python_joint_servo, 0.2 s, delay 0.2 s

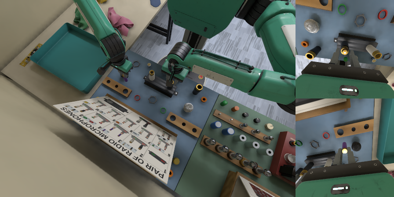R joints 111 39 -115 109 -79 74 -115, 551 -174 140, 1 -1 -100, 0 -100 1, 17. L joints 99 28 -101 120 93 -80 91, 446 54 122, 0 0 -100, 0 -100 0, 33. Torso joints 582. Base. Camera 766 138 745, -26 -21 -94, -53 84 -4
right.servo_j([1.930, 0.676, -2.007, 1.901, -1.385, 1.298, -2.002])
right.gripper.move(0.017)
left.servo_j([1.729, 0.488, -1.768, 2.100, 1.624, -1.392, 1.595])
left.gripper.move(0.033)
torso.move(0.582)
base.move(0.000, 0.000, 0.000)

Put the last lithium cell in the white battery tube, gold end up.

right.servo_j([1.978, 0.607, -1.961, 1.990, -1.336, 1.309, -1.854])
right.gripper.move(0.000)
left.servo_j([1.744, 0.493, -1.755, 2.102, 1.644, -1.404, 1.591])
